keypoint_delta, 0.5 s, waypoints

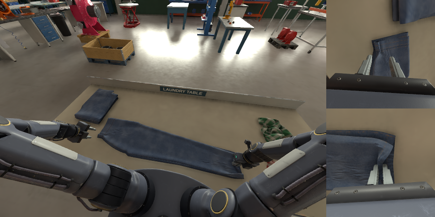R 456 746 188, -7 100 1, 98 8 -20, 10. L -468 639 346, 8 91 41, 43 -41 81, 44. Base. Head 11 49. Camera 1582, 0 75 66, 100 0 0

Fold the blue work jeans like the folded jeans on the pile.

R496502501506501498496500500 L500500500 B500500500
